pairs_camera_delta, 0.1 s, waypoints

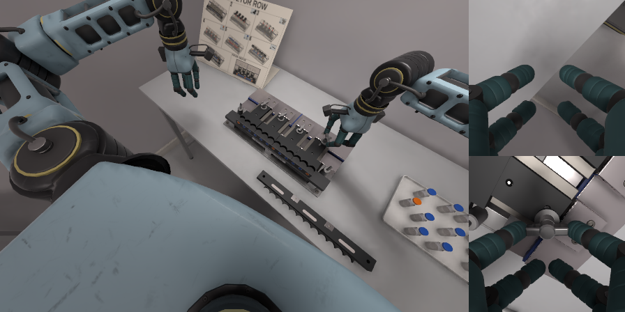R 317 -57 495, 1 45 90, 14 -89 44, 31, tips 19 -23 131, 19 24 131, -19 9 127, -19 -9 127. L -142 -215 501, 0 44 90, -7 90 -44, 20, tips 19 18 131, 19 -18 131, -19 -18 131, -19 18 131. Base. Camera 550, 0 -44 -90

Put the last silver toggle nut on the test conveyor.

R: position x=-2 y=-1 z=+2 rotation rx=+0.3 ry=-0.3 rz=-0.2 grip=-15 thumb thumb_x=+0 thumb_y=+10 thumb_z=-3 index index_x=+0 index_y=-17 index_z=-5 middle middle_x=+0 middle_y=-1 middle_z=+0 ring ring_x=+0 ring_y=+1 ring_z=+0 | L: position x=+1 y=+0 z=+0 grip=-1 index index_x=+0 index_y=+0 index_z=+1 middle middle_x=+0 middle_y=+0 middle_z=+0 ring ring_x=+0 ring_y=+0 ring_z=+0 | base forward=+0 left=+0 turn_left=+0.0
